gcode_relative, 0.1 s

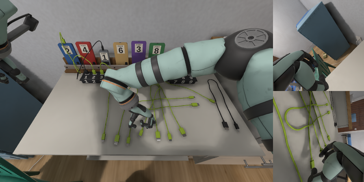R 396 -16 21, -48 10 -87, 0 -99 -12, 22, tips 13 16 91, 14 63 92, 5 37 62. L 445 326 213, 0 -1 -100, 0 -100 1, 15, tips 14 -20 90, 14 -59 92, 5 -37 62. Base. Head 0 33. Camera 240 2 433, 63 0 -77, 0 -100 0

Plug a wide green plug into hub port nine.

T1 G91 G1 X-3.6 Y-14.3 Z3.3 A-0.8 B1.1 C-0.3 S20.2
T1 M100 (thumb) 0.3 3.2 0.8
T1 M100 (index) 0.3 -4.9 0.0
T2 G91 G1 X0.0 Y-0.4 Z0.1
